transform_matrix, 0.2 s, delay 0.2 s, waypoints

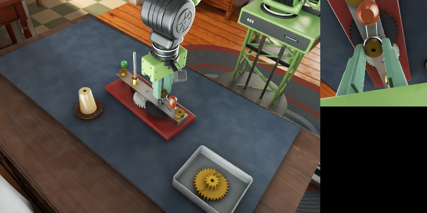R 906 60 95, 0 0 -100, 100 -8 0, 27. Camera 1302 413 606, -51 -46 -73, -71 71 5
matrix: 0.076 0.997 -0.003 0.906 0.997 -0.076 0.000 0.060 -0.001 -0.003 -1.000 0.095; gripper: 0.027

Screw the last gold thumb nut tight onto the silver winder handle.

matrix: 0.683 0.730 -0.003 0.906 0.730 -0.683 0.002 0.060 -0.001 -0.004 -1.000 0.095; gripper: 0.000
